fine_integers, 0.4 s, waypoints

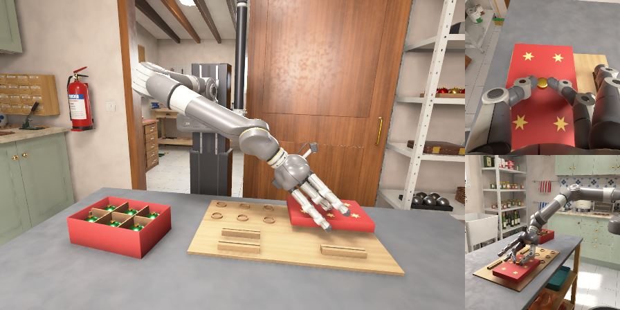R 505 525 74, -6 76 -64, 100 8 0, 15, tips 0 -21 175, 30 100 175, 0 18 178, -30 98 175. Camera 1202 390 370, -95 -20 -24, -21 98 3
50512,52474,7443,-16196,-17597,-7554,1524,0,-2057,17544,3034,9966,17450,0,1797,17783,-3034,9822,17479

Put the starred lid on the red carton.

52415,47265,14371,-16131,-17672,-7545,55,0,-1393,17368,3034,9502,17601,0,730,17396,-3034,9522,17579
